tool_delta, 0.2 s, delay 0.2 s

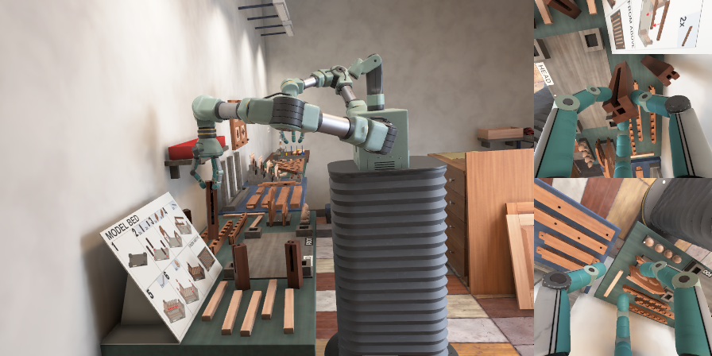R 110 166 1920, 0 100 0, -12 0 -99, 52, tips 0 -34 147, 29 17 147, -29 17 147. L -203 233 1297, -4 100 -3, -97 -5 -25, 32, tips 0 20 145, 23 -12 146, -22 -12 146. Base. Camera 506, -1 17 98, 100 8 0

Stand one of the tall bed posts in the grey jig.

R500500500500500500501t500500500i500500500m500500500 L549474507496501439485t500493497i486505494m515504494 B500500500
